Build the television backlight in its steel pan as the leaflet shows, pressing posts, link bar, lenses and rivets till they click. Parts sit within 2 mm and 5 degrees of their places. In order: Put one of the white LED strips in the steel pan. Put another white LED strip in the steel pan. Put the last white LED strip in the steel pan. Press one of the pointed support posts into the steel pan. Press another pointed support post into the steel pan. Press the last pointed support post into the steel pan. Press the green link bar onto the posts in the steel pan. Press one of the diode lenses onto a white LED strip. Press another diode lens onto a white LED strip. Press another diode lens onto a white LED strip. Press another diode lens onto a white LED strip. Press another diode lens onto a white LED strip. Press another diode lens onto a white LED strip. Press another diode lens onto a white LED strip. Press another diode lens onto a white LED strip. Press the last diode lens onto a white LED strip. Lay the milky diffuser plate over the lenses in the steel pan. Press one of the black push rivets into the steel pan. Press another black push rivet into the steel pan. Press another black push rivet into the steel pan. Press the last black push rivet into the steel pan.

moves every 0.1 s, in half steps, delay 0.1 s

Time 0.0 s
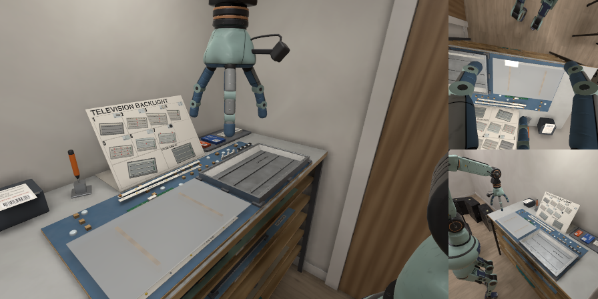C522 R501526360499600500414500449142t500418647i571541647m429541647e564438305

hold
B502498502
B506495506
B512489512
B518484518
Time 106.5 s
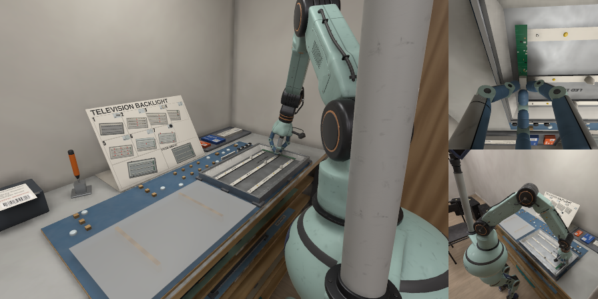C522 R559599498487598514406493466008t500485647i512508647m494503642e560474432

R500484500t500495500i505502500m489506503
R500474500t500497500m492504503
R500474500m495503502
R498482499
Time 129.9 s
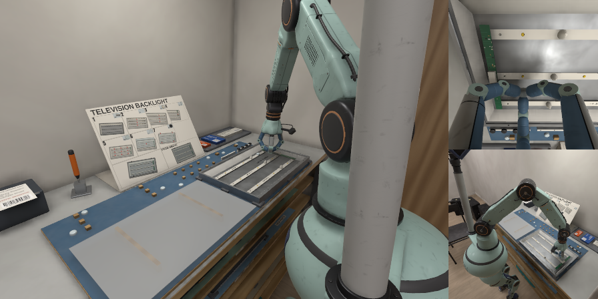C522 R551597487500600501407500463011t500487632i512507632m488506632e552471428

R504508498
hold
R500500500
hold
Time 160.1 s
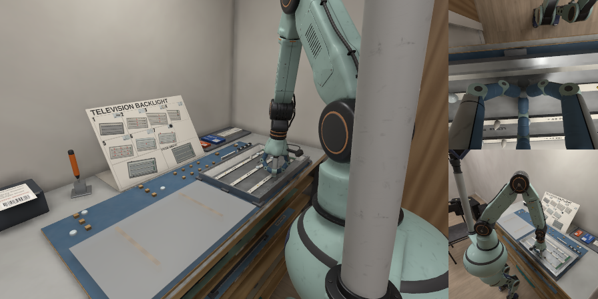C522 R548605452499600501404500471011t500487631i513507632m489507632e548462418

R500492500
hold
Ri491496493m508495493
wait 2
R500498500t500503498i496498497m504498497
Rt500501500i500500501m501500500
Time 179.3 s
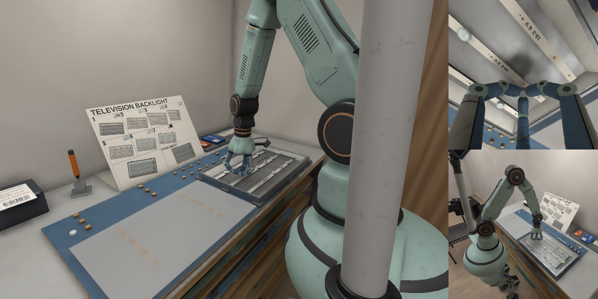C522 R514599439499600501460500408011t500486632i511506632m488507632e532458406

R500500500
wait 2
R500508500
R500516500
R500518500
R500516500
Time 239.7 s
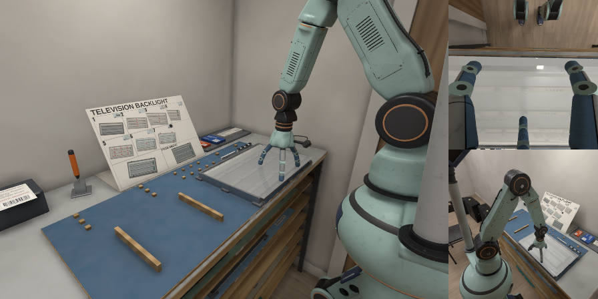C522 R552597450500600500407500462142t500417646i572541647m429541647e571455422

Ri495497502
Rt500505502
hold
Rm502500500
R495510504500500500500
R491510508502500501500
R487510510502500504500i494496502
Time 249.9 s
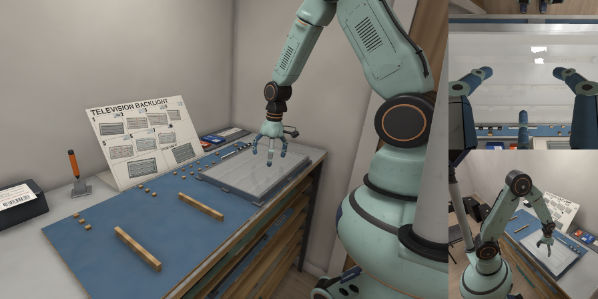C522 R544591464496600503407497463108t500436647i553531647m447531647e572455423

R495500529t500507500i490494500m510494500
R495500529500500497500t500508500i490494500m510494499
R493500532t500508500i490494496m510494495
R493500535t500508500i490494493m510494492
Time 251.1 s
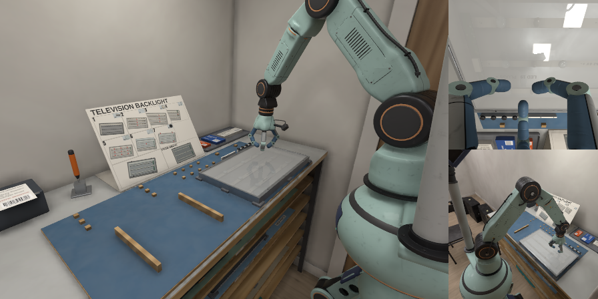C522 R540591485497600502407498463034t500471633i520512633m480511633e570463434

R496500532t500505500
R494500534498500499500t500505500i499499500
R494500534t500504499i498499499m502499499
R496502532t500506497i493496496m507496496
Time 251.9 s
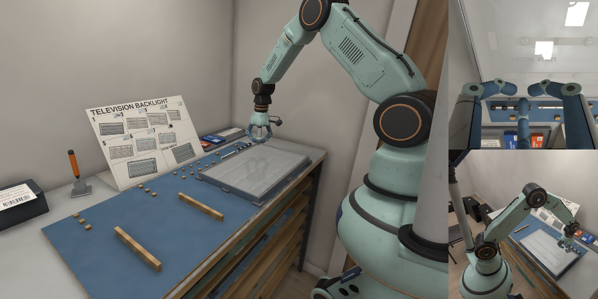C522 R537591499498600501407499463021t500480632i515509632m485509632e569470441

R494500534
R494500534
R496500532
R494500534501500498500
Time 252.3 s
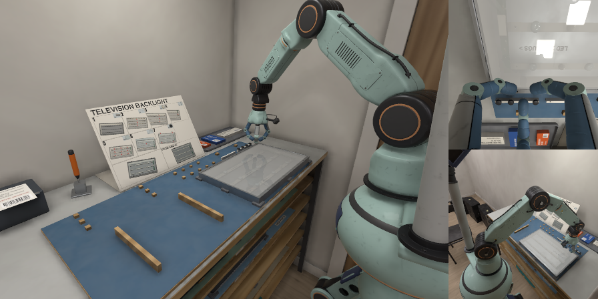C522 R536591508498600501407499463024t500480633i517510633m483510633e568476446

R493500532
R493500532500500500500
R496500532
R496502532
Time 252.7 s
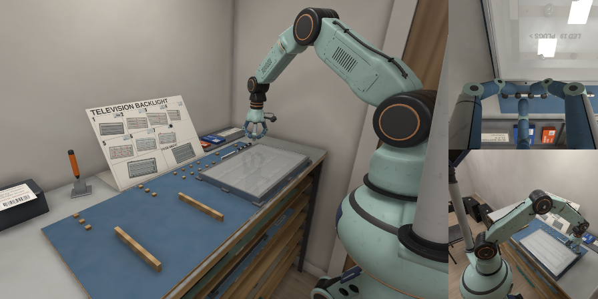C522 R534591514499600501407499463024t500480633i518510633m483510633e567479448

R494500531500500500500
R496500532
R494500534
R493504535
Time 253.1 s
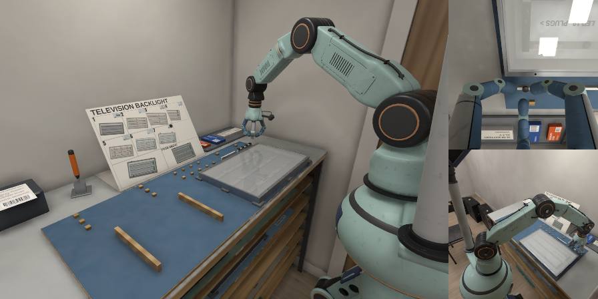C522 R533591522499600501407499463024t500480633i518510633m483510633e567487453

R492514539498500499500
R491528544
R494532531
R499528512
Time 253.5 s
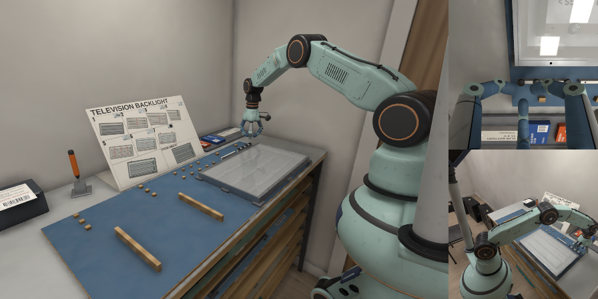C522 R532595529500600500407500463024t500480633i518510633m483510633e566496458

R500516500
hold
hold
hold
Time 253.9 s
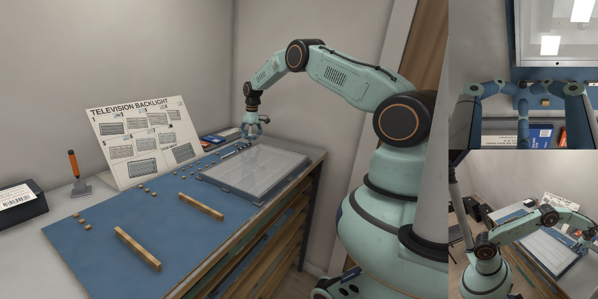C522 R532598530499600500407500463024t500480633i518510633m483510633e566499459

hold
R500510500
R500520500
R500524500
R500522500
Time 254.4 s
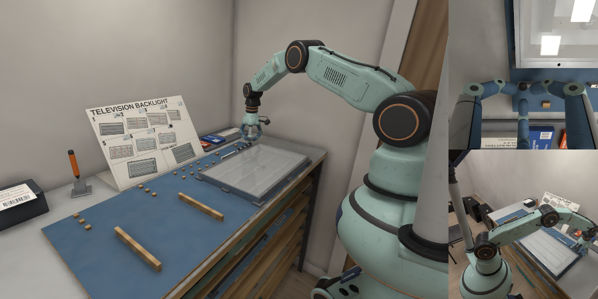C522 R532600530499600500407500463024t500480633i518510633m483510633e566500459

R500514500
hold
hold
Rt500505500i496497500m504497500
hold
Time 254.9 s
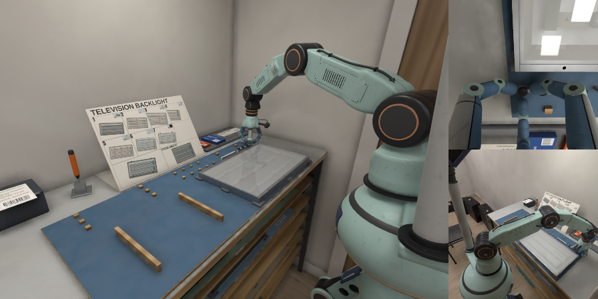C522 R532603530499600500407500463024t500480633i518510633m483510633e565502460

Rt500505500i496497500m504497500
Rt500504500i495498500m505498500
Rt500504500i495498500m505498500
Rt500502500i495498500m505498500
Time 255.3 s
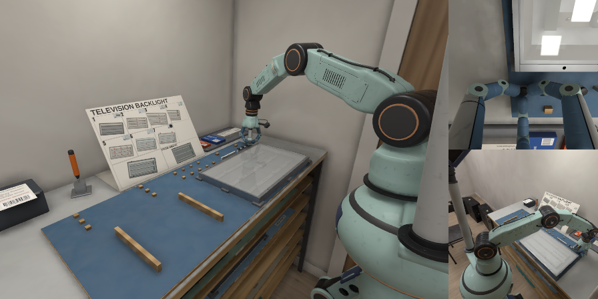C522 R532603530499600500407500463013t500486633i513507633m488507633e565502460

Rt500500499i499499499m501499499
Rt500503497i495497496m505497495
Rt500504497
Rt500505497i494497496m506497496
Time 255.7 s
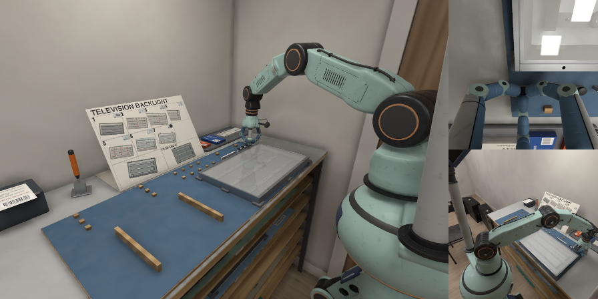C522 R532603530499600500407500463010t500486633i511506633m489506633e565502460

Rt500506497i494496496m507496496
Ri493495495m508496495
Rt500506496i492495494
Rt500507496i492494494m509495494
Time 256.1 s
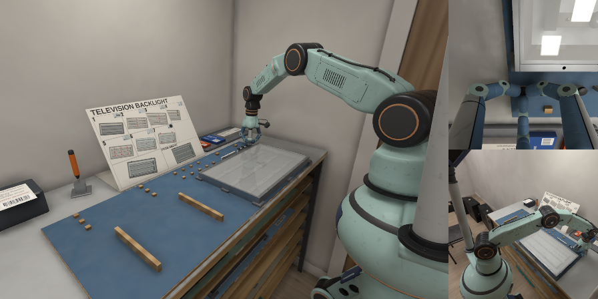C522 R532603530499600500407500463010t500487633i511507633m489506633e565502460

R500500500i491494493m510494493
R500494500t500508495i490493492
R500486500m511494492
R500476500t500509494i489493491m512494491
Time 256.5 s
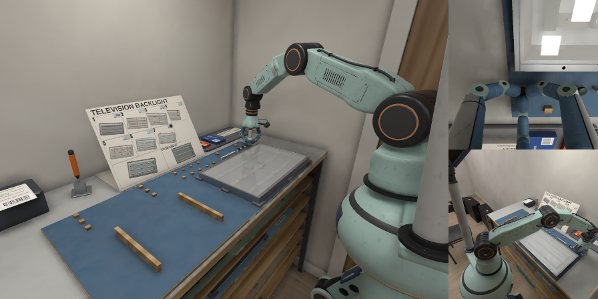C522 R532603530499600500407500463010t500487633i511507633m489506633e565502460

R501470496
R502470474t500510493i488492490m514493490
R504472450
R503484434t500511492i487491489m515492488
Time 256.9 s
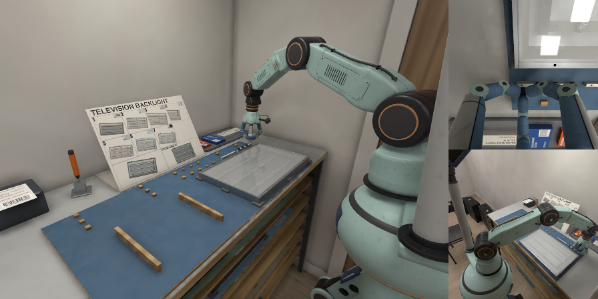C522 R532597528499600500407500463010t500487633i511507633m489506633e566496457

R503496434
R504502450
R503502467
R501502483
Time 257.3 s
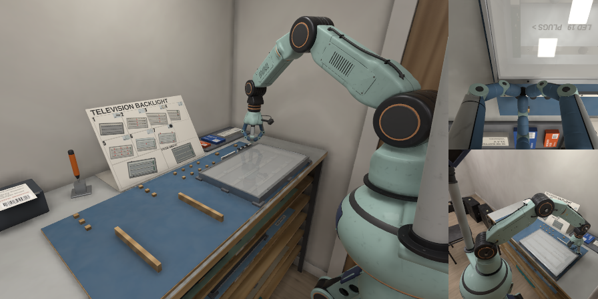C522 R533595514499600501407500463010t500487633i511507633m489506633e566483450

hold
R500500500
hold
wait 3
R500506500
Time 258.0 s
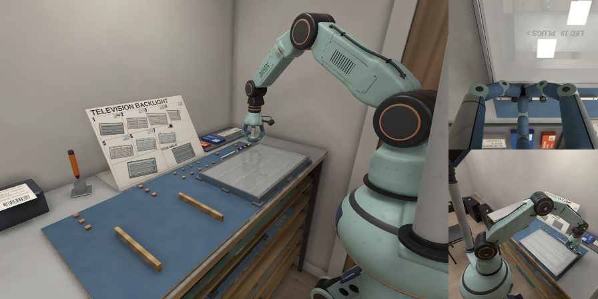C522 R533595512499600500407500463010t500487633i511507633m489506633e566482450

R500514500
R500514500i488490489m515493488
R500510500
R500508500
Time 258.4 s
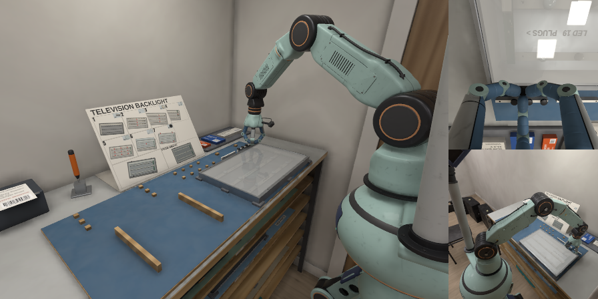C522 R533597512499600500407500463010t500487633i511507633m489506633e565484450

R500508500
hold
hold
hold
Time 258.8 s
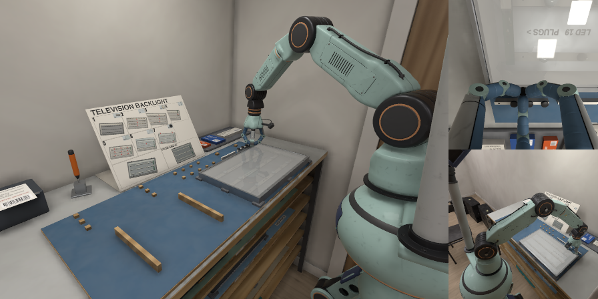C522 R533599513499600500407500463010t500487633i511507633m489506633e565484451

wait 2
R500504500
R500508500
R500510500
R500516500
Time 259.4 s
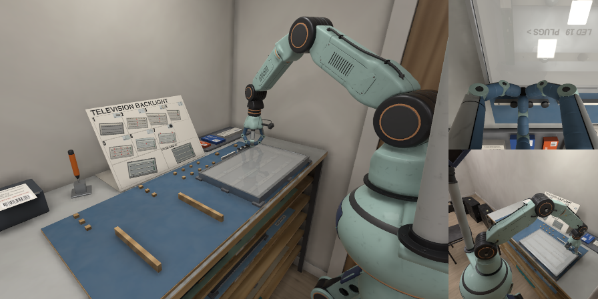C522 R533599513499600501407500463010t500487633i511507633m489506633e565485451

R500522500
R501526498
R501530498i486492490m515492490
R501534498
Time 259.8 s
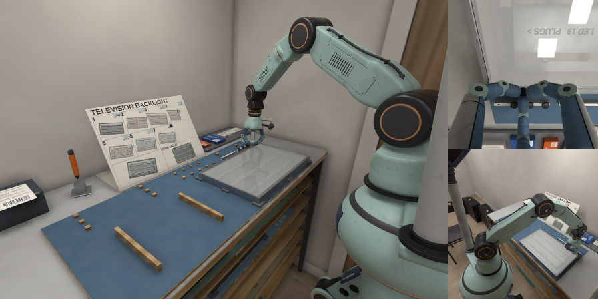C522 R533600513499600501407500463011t500487631i511507631m489507632e565485451

hold
R500530497
R500520497
R500508497
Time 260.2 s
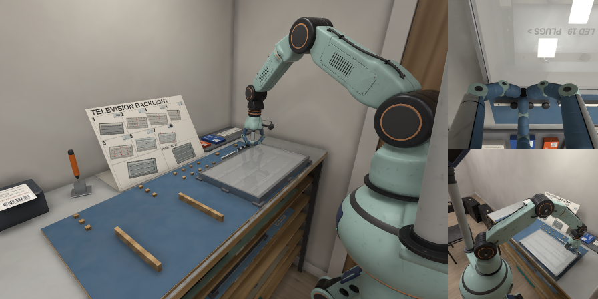C522 R533600513499600501407500463011t500487631i511507631m488507631e565485451

R498502499
R500496500
R500496500
R500496500
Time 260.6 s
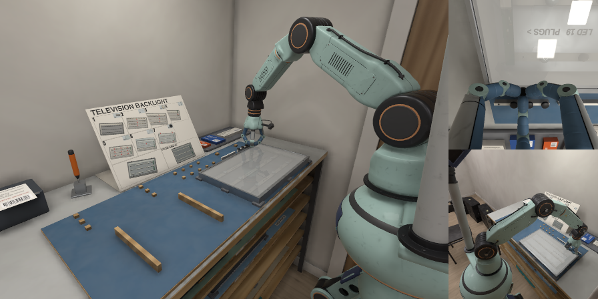C522 R533600513499600500407500463010t500487633i510507633m489506633e565485451

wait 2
R500500500t500506496i493495494m508496494
Rt500500499i499500500m501500500
Rt500498500i502501500m498501500
Rt500495500i504502500m496502500
R495496509t500492500i507504500m493504500
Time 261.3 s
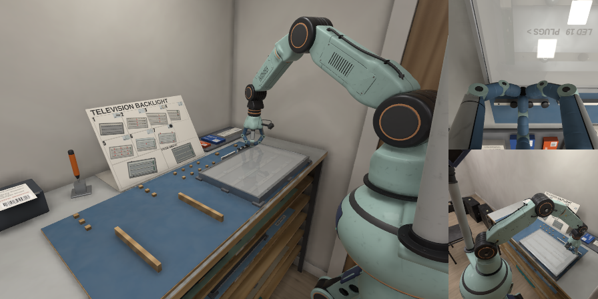C522 R533599513499600500407500463011t500486633i511507633m488506633e565485451

R490492520t500495500i506503500
R480494535
R474498546
R478502541m500500499
